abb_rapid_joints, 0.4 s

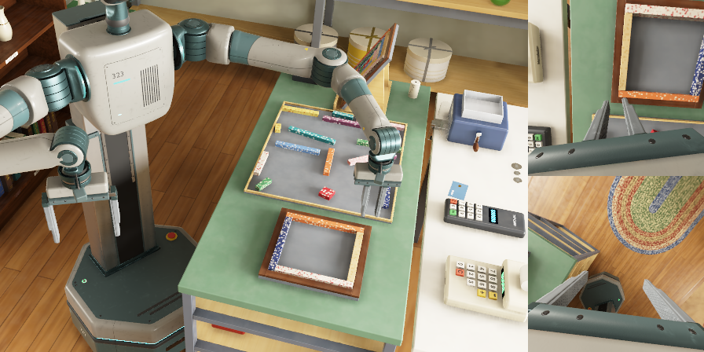R joints 102 65 -86 119 -78 100 -97, 491 -361 271, -1 0 -100, -47 -88 0, 128. L joints 87 41 -95 64 -89 83 -19, 741 397 98, 1 0 -100, -67 -74 0, 29. Torso joints 722. Base. Camera 1532 -737 1341, -57 51 -64, 64 77 4
T_ROB_R: MoveAbsJ [102.3,65.2,-86.3,119.4,-77.9,100.4,-96.7], vmax, fine, tool0;
T_ROB_R: g_MoveTo 128.0;
T_ROB_L: MoveAbsJ [87.3,41.1,-94.7,63.8,-89.1,82.6,-19.2], vmax, fine, tool0;
T_ROB_L: g_MoveTo 29.5;
Set_torso [722.5];
Set_base [0.0,0.0,0.0];

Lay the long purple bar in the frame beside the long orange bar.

T_ROB_R: MoveAbsJ [102.6,65.1,-86.1,119.3,-77.7,100.8,-96.6], vmax, fine, tool0;
T_ROB_L: MoveAbsJ [89.0,55.6,-97.2,74.7,-88.6,81.8,-7.2], vmax, fine, tool0;
Set_torso [719.4];
Set_base [-0.2,0.1,0.0];
